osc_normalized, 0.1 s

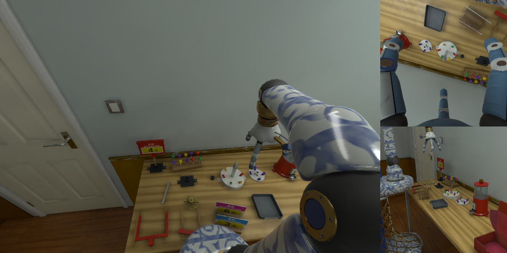R 362 -179 449, 2 -19 -98, 34 92 -17, 142, tips 0 -82 147, 71 41 147, -71 41 147. Base. Camera 26 141 845, 80 -9 -59, -12 -99 0

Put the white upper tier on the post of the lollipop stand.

[0.067, -0.056, -0.086, -0.011, -0.002, -0.101, -1.00, 0.000, 0.000, 0.000, 0.000, 0.000, 0.000, 0.000, 0.000, 0.000, 0.000, 0.000, 0.000]
